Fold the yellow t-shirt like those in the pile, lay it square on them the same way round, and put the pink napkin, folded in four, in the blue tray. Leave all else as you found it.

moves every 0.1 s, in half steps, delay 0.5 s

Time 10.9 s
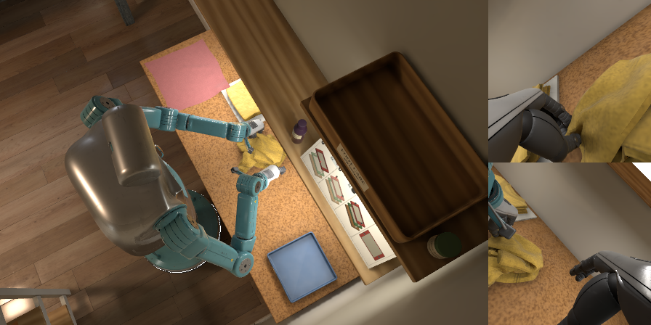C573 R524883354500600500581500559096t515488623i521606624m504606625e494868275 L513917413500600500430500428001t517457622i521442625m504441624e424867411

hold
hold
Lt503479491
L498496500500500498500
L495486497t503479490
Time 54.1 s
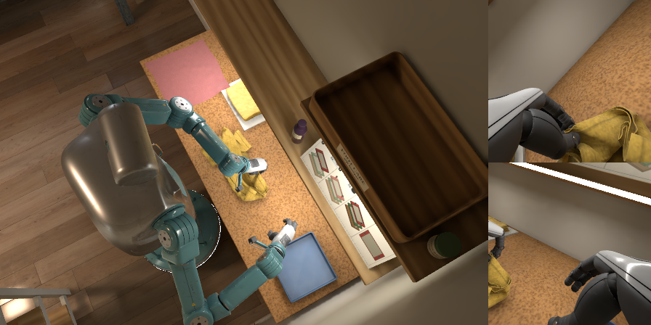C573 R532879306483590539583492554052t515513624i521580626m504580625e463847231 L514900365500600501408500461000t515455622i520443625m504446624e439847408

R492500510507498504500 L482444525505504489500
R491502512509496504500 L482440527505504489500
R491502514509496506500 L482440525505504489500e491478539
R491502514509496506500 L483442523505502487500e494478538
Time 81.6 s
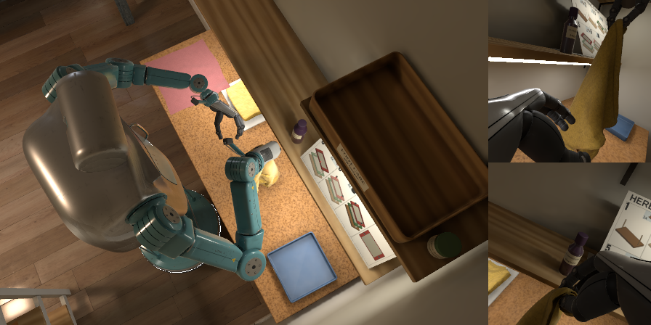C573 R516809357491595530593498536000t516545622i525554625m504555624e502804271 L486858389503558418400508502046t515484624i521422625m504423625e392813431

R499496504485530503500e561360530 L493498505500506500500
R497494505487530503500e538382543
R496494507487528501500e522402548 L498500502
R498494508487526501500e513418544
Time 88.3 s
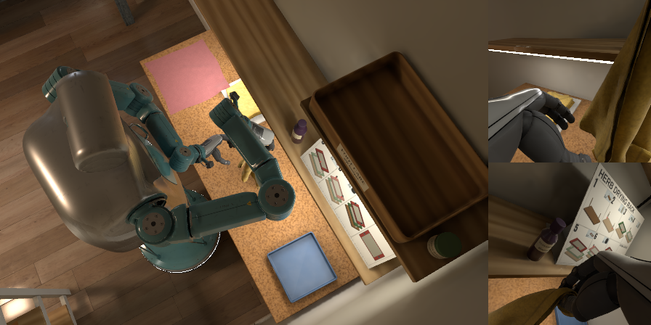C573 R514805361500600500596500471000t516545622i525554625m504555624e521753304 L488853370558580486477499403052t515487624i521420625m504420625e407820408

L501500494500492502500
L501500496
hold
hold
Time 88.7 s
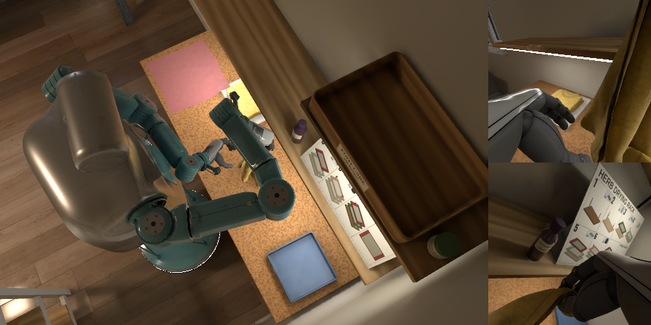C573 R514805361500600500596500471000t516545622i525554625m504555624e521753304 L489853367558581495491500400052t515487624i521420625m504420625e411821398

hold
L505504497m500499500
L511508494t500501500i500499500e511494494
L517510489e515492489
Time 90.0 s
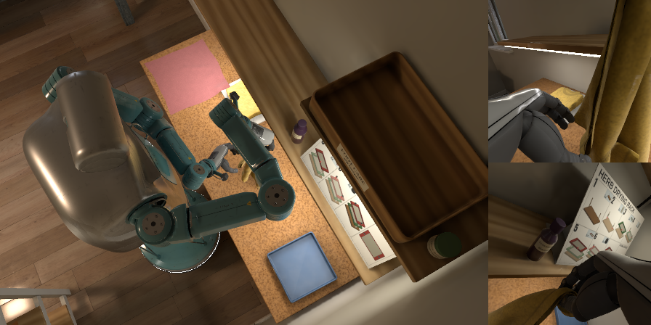C573 R514805361500600500596500471000t516545622i525554625m504555624e521753304 L493856363557582498496500400053t515487624i522419625m504419625e417818393

L513518505t500499500i500501500m500501500
L513516505e512492501
L509512504e516488503
hold
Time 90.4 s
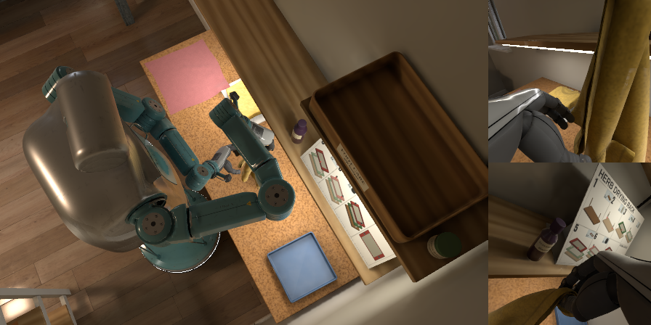C573 R514805361500600500596500471000t516545622i525554625m504555624e521753304 L496859363557582498496500400053t515487624i522419625m504419625e419817392

L502502500
L500500500500500500500
Lt500498500i500501500m500501500
Lt500492499i499505500m500503499
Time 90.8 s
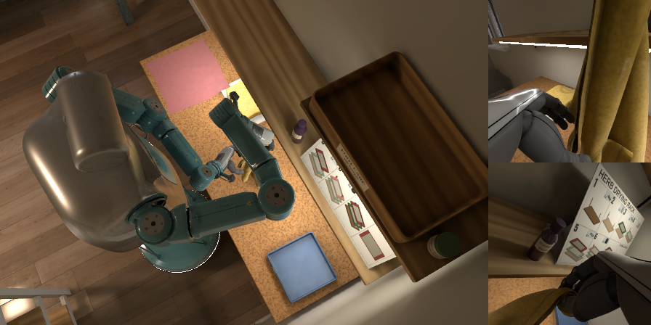C573 R514805361500600500596500471000t516545622i525554625m504555624e521753304 L498862364557582498496500400052t515487624i521420625m504420625e421816392

Lt500498500i500501500m500501500
Lt501491499i500506500m500504500
Lt500500501i500502500m500501500
Lt500497500
Lt500490498i500507499m500504499
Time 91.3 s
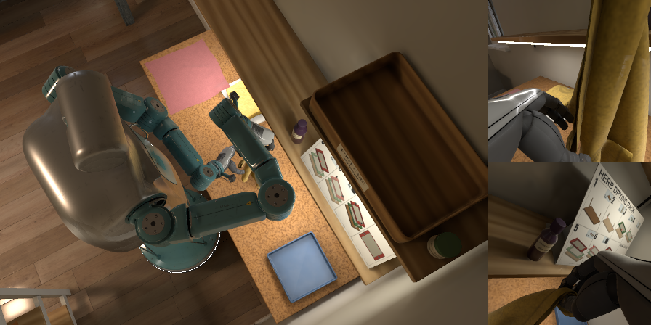C573 R514805361500600500596500471000t516545622i525554625m504555624e521753304 L499863364557582498496500400050t515486624i521420625m504420625e422815392

Lt500498500i500501500m500501500
Lt500493499i500505500m500503500
Lt500504501i500500501m500503501
Lt500496500i500503500m500501500
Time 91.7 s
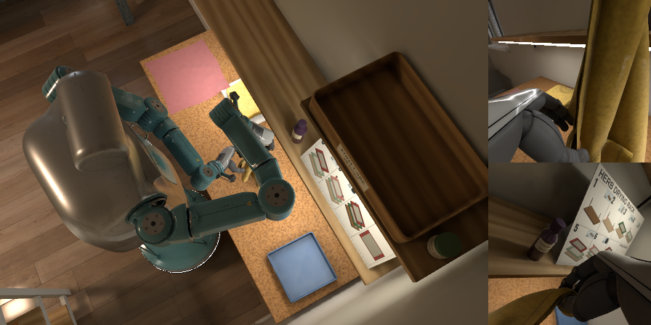C573 R514805361500600500596500471000t516545622i525554625m504555624e521753304 L499863364557582498496500400041t515480624i521425625m504423625e422815392

Lt501490498i500507498m500504499
Lt501481495i500513497m500506498
hold
Lt501483494i499512497m500507499
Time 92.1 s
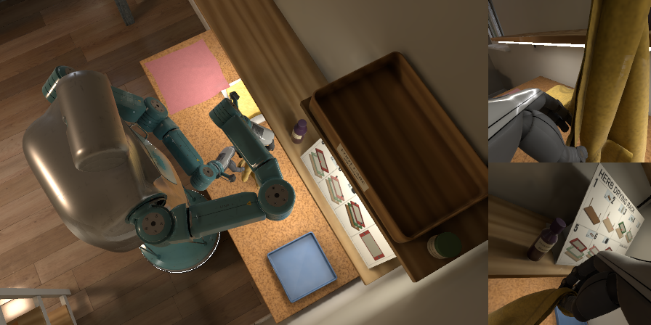C573 R514805361500600500596500471000t516545622i525554625m504555624e521753304 L499863364557582498496500400032t515475624i521429625m504426625e422815392

Lm500506499
Lt501489496i499508497m500506499
Lt502489496i500509497m500505499
Lt502488495i500511496m500504499
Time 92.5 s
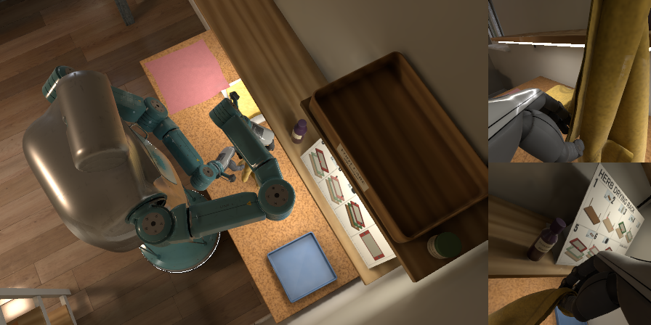C573 R514805361500600500596500471000t516545622i525554625m504555624e521753304 L499863364557582498496500400013t516463621i521438623m504431624e422815392

Lt502487495i500512496m500504499
Lt502487495i499514496m500504500
Lt501486494i499514495
Lt502485494i499515495m500504500
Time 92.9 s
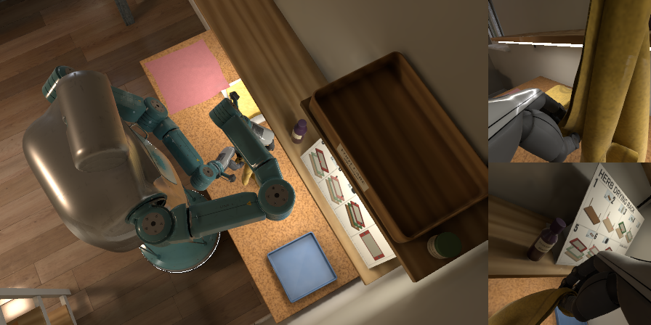C573 R514805361500600500596500471000t516545622i525554625m504555624e521753304 L499863364557582498496500400001t516456619i520442623m504438623e422815392

Lt502484493i500516494m501505499
Lt502483493
Lt502483492i499517493
Lt501482492i498518493m500504498
hold
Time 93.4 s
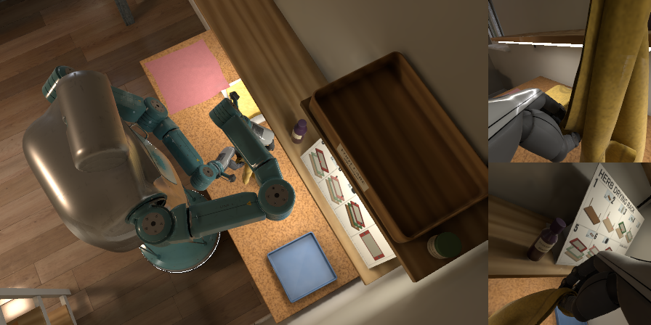C573 R514805361500600500596500471000t516545622i525554625m504555624e521753304 L499863364557582498496500400000t516455620i520441624m504441623e422815392

hold
Lt502481491m500504498
Li499519492
hold
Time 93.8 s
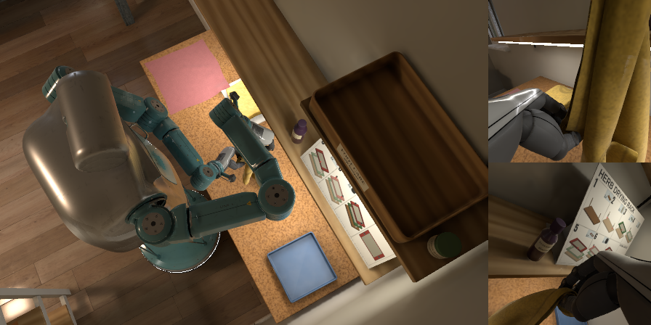C573 R514805361500600500596500471000t516545622i525554625m504555624e521753304 L499863364557582498496500400000t517455621i522441625m505444623e422815392

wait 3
R500500500502496500500 L497498503500504500500
R500502498506490501500e503492484 L496494509502506502500
R501502496508486500500 L495492513501510504500
R501502494510482500500 L494490517501512504500
R502504492512480501500 L492488519501514504500
R502506490512476501500 L491488523501516504500
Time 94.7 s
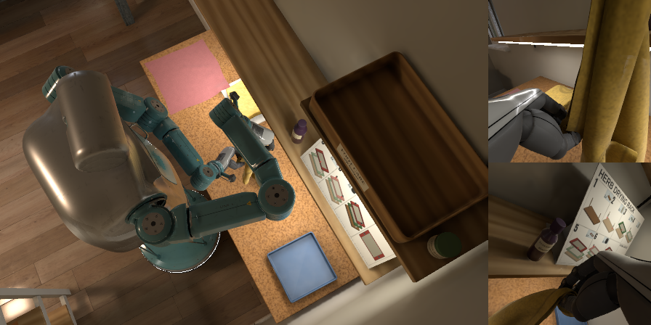C573 R514805362500600500596500471000t516545622i525554625m504555624e521753304 L499863364557582498496500400000t517455621i521441625m504444623e422815392

R504506491514474501500 L489486524503518505500
R504506491516472502500 L489484524503520507500
R502506490516472502500 L488484526503520507500
R502506490516472502500 L488484528503522507500e492484556
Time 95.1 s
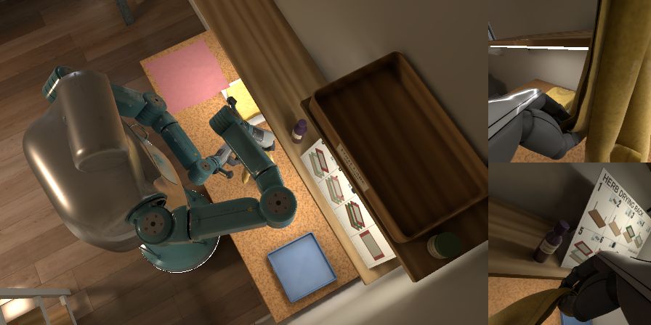C573 R514806361499600506598502482000t516545622i525554625m504555624e522752299 L497861367555584494488501401000t517455621i521441625m504444623e421815397

R504506491516470502500 L488482528503522507500e491480557
R505506489518470502500 L488480528501522506500e488478555
R505506489518472502500 L488480528501522506500
R503506488516472502500 L488480526503522507500
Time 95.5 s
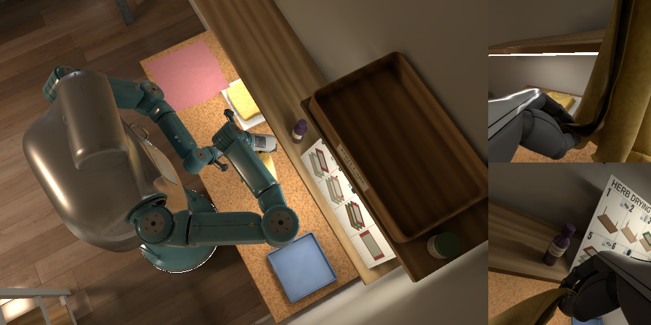C573 R515807359496599516600504502000t516546622i525554625m504555624e523753287 L495858372550586488475501403000t517455621i521441625m504444623e418814407

R504506491516474502500 L488482526503522507500
R504506491516476503500 L488482526501522504500
R502508492514480503500 L489482524501522504500
R502506492512482503500 L489480522501520504500
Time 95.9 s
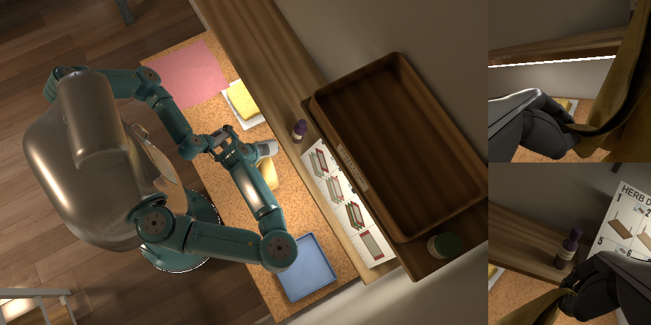C573 R516809358490596527597503523000t516546622i525554625m504555624e521756272 L492854377543588482459501409000t517455621i521441625m504445623e416811418

R498508489509486504500 L487476520502518502500m500504499
R494508489509490504500 L486474517502520500500
R491508486507492506500 L486470515500520498500e483468539
R489510485507492506500 L486466515500522498500
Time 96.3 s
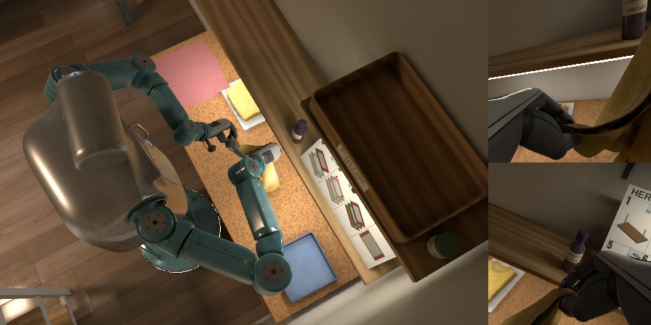C573 R516810356483592535591501541000t515546621i525554625m504555624e517758259 L489850383537590477445501416000t517455621i521441625m504445623e412806428

R487510483507492506500 L484466515502522498500i499520492
R485510482507492506500 L482464515502522498500
R484510482507492506500 L482462515500522498500
R482510482507492504500 L482460515500522498500m500504498
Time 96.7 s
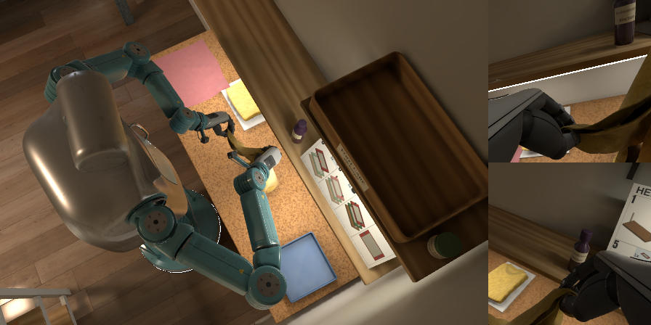C573 R515811354478589539587500550000t515546621i525554625m504555624e513759251 L486845386532591473433501425000t517455622i521441625m504445623e408801436

R482510480507492504500 L482462515500522498500t502480490
R482510480507494506500 L485462513501522496500
R484508480507494506500 L485462513503522497500e475458527
R484508482505494503500 L485462511503520497500e476458525
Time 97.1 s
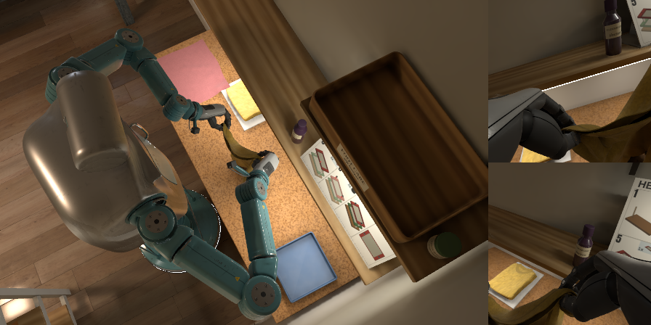C573 R512813350472586542584501555000t515546621i525553625m504555624e510759245 L482837389528591469423503437000t516455622i520441625m504446623e403794444

R483508484505494503500 L485466511500518498500
R483508484505494503500 L486468509500518498500
R485508484503496505500 L488470508500516498500
R489508487503496503500 L490474508500514498500
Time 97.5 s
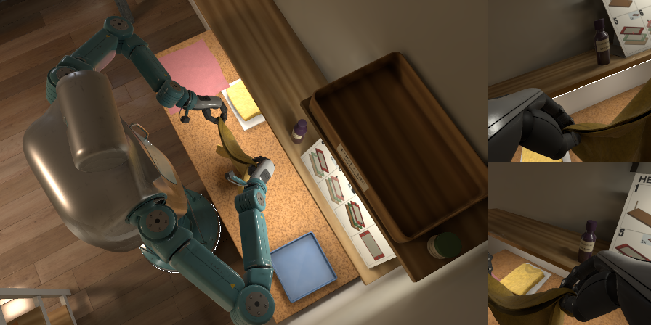C573 R508815346467583545581501559000t515546621i525553625m504555624e505760240 L479829392525590466413505450000t516455622i519441625m504446623e397787451

R492506490503496503500 L492480507500512498500
R493504492 L493486505500508498500
R495502495 L495492503
L500496502500502500500
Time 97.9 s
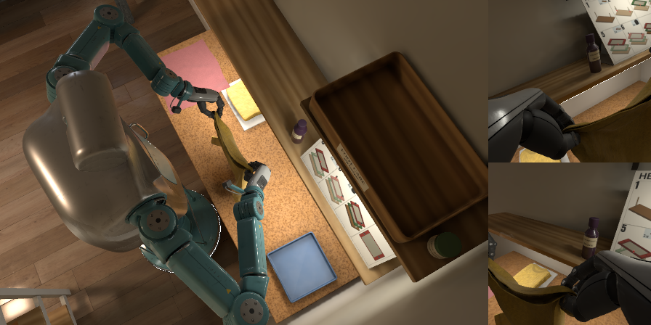C573 R504817343463580546578500562000t515546621i525553625m504555624e502759235 L475822394522590464408507462000t516455622i519441625m504446623e392779455

hold
hold
hold
hold
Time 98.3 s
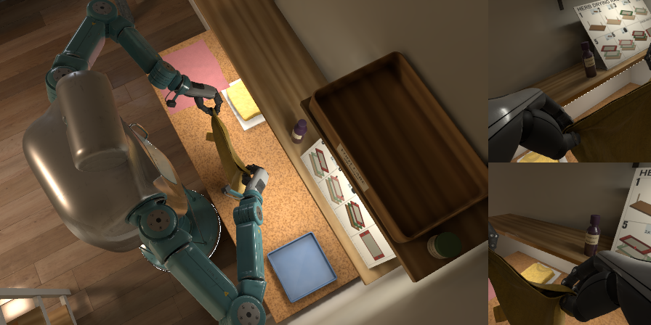C573 R503818341461579547577501564000t515546621i525553625m504555624e499759233 L474818395521590462405509469000t516455622i519441625m504446623e388775457

hold
hold
hold
hold
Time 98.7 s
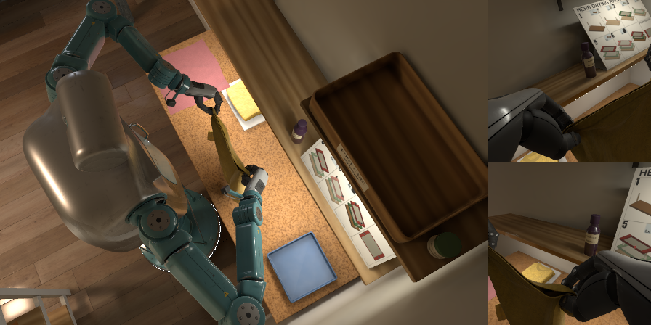C573 R502818341460579547577501564000t515546621i525553625m504555624e499759233 L474818395520590462405509470000t516455622i519441625m504446623e388774458

R500506500498502498500 L498506500502498500500
R500514500497504497500 L498514500504494501500
R498522500497506495500 L500522500505492503500
R498524498495508493500 L500524500507490504500
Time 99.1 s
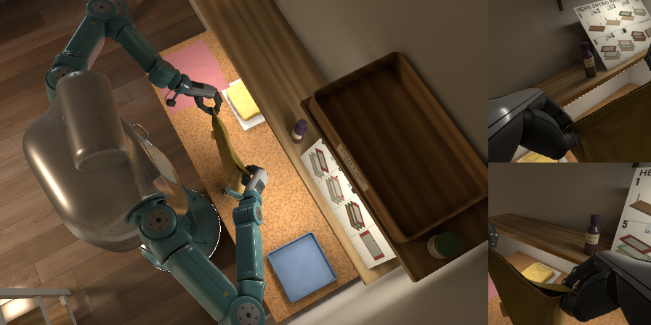C573 R502818341460579547577501564000t515546621i525553625m504555624e499759233 L474818395520590462405509470000t516455622i519441625m504446623e388774458

R498528500493510492500 L500528500509490504500
R498530500493510492500 L498530498511488505500e525516489
R498532500494512490500 L500532498511488505500
R498532498492512490500 L500532498511488505500
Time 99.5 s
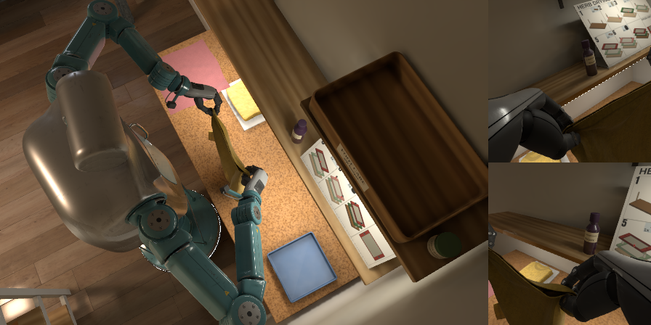C573 R503820341463580546578500562000t515546621i525553625m504555624e500759234 L474820395521591464406509467000t516455622i519441625m504446623e389775457

R498532498492512490500 L498534498511488505500
R500532500492510490500 L500534500510488502500
R503530503492510490500e521518527 L504532501510490502500
R507528504492512488500e522518529 L508530502510490500500
